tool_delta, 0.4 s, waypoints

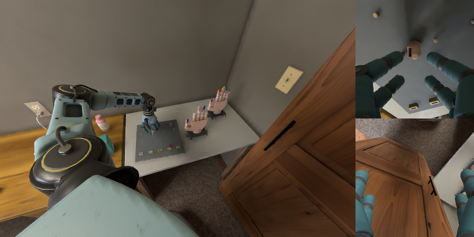R 365 47 67, 0 100 0, -78 0 63, 112, tips 19 -66 131, 19 66 131, -19 66 131, -19 -66 131. L -171 599 480, -3 99 -13, 96 0 -27, 28, tips 18 22 131, 19 -22 131, -19 -22 131, -19 22 131. Base. Head 39 46. Camera 652, 0 71 70, 100 0 0

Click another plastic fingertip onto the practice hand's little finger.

R500500500500500500500 L502499515500500501501t500500500i500500500m500501500r500500500 B500500500 E499500
